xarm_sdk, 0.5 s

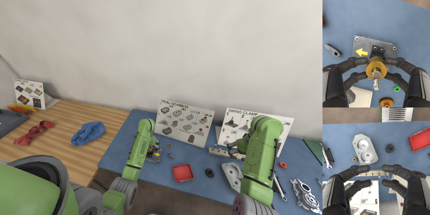R 486 -307 230, 0 0 -100, 0 100 0, 22, tips 18 -19 131, 18 19 130, -18 19 130, -18 -19 131. L 486 195 80, 0 0 -100, -22 98 0, 33, tips 19 24 131, 18 -24 131, -18 -24 131, -18 24 131. Base. Camera 114 20 838, 72 18 -67, 24 -97 0
right.set_servo_cartesian([485.7, -307.0, 229.9, 180.0, -0.1, 180.0])
right.set_gripper_position(148)
right.move_thumb(18.4, -19.2, 130.8)
right.move_index(18.4, 18.8, 130.5)
right.move_middle(-18.4, 18.8, 130.5)
right.move_ring(-18.4, -19.0, 130.5)
left.set_servo_cartesian([485.9, 195.2, 79.6, -179.8, 0.0, -167.2])
left.set_gripper_position(221)
left.move_thumb(18.9, 24.4, 130.9)
left.move_index(18.4, -24.3, 130.6)
left.move_middle(-18.4, -24.4, 130.9)
left.move_ring(-18.4, 24.2, 131.0)
base.move(0.0, 0.0, 0.0)

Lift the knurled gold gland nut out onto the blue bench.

right.move_thumb(18.4, -19.6, 131.0)
right.move_index(18.4, 18.8, 130.4)
right.move_middle(-18.4, 18.8, 130.4)
right.move_ring(-18.4, -19.3, 130.4)
left.set_servo_cartesian([485.7, 195.1, 79.1, -179.7, -0.1, -235.0])
left.set_gripper_position(219)
left.move_index(18.4, -23.6, 130.4)
left.move_middle(-18.4, -24.5, 130.9)
left.move_ring(-18.4, 24.9, 131.0)
base.move(0.1, -0.1, 0.0)
